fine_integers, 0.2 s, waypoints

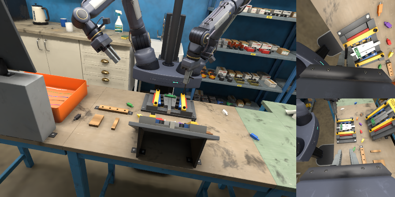R 432 -251 214, 0 71 -70, 100 1 0, 24. L 368 97 130, -2 -4 -100, 83 -56 0, 6. Base. Camera 1174 -26 487, -85 -6 -52, -14 99 10
43154,-25075,21446,-17515,-17633,-7309,2384,36781,9731,12975,27558,14607,-560,554,0,0,0

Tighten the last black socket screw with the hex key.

43163,-25083,21440,-17511,-17627,-7315,2384,36851,9684,12962,23083,20876,-472,43,-2,-5,0
